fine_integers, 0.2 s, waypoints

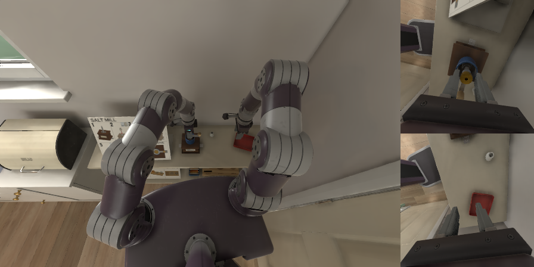R 382 -300 1015, 0 0 -100, 98 -19 0, 40. L 470 -44 959, -1 0 -100, 99 -10 -1, 36. Camera 10 -15 1705, 51 -10 -85, -20 -98 0
38216,-29991,101479,24260,19929,49,3980,47001,-4370,95854,-23263,-20969,54,3569

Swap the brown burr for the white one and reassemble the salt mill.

38241,-29991,101469,24264,19929,47,3980,46930,-4331,95860,-27477,-15094,133,3569
